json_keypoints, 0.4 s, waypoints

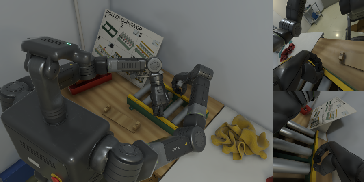R 621 -145 80, -1 0 -100, 46 89 0, 26, tips 15 26 124, 24 68 126, 6 67 125, -9 40 65, -21 39 58. L 445 -110 81, 0 0 -100, 66 75 0, 19, tips 17 -31 123, 25 -63 125, 5 -66 125, -9 -40 58, -21 -40 52. Base. Camera -247 -435 1026, 58 36 -73, 54 -84 1
{"right": {"points": [621.6, -144.6, 199.9, 610.3, -165.3, 80.0, 631.5, -124.3, 79.8], "thumb": [14.7, 26.5, 124.1], "index": [24.2, 68.4, 125.7], "middle": [6.4, 66.9, 125.4], "ring": [-9.4, 40.2, 65.0], "little": [-21.5, 38.8, 58.5]}, "left": {"points": [445.1, -110.9, 200.9, 458.0, -95.7, 81.0, 432.1, -125.0, 80.8], "thumb": [17.1, -30.8, 123.4], "index": [24.8, -63.3, 125.4], "middle": [5.2, -66.4, 124.9], "ring": [-9.4, -40.4, 57.9], "little": [-21.2, -40.3, 52.3]}, "base": [0.0, 0.0, 0.000]}

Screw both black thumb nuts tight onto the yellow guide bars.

{"right": {"points": [622.0, -145.8, 200.9, 620.7, -158.9, 80.8, 623.5, -131.4, 81.0], "thumb": [15.8, 40.8, 120.1], "index": [23.2, 58.7, 123.7], "middle": [5.5, 58.0, 122.7], "ring": [-9.5, 40.3, 64.2], "little": [-20.6, 39.0, 58.2]}, "left": {"points": [446.0, -112.4, 201.0, 463.6, -103.5, 81.0, 428.3, -121.1, 81.0], "thumb": [17.1, -29.2, 123.6], "index": [24.5, -64.5, 125.5], "middle": [5.0, -67.5, 125.0], "ring": [-9.5, -39.6, 58.5], "little": [-21.3, -39.5, 53.1]}, "base": [-0.2, 0.2, 0.000]}
